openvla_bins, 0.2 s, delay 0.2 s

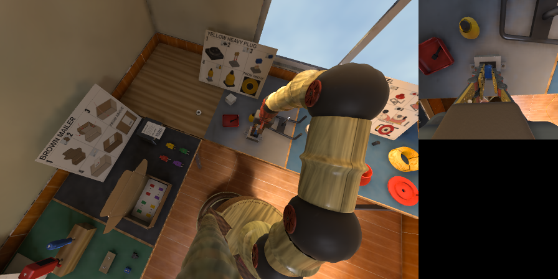R 267 -46 955, 1 36 93, 93 34 -14, 17. Base. Camera 1720, 0 -36 -93

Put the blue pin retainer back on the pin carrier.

128 128 128 128 128 128 62 128 128 128
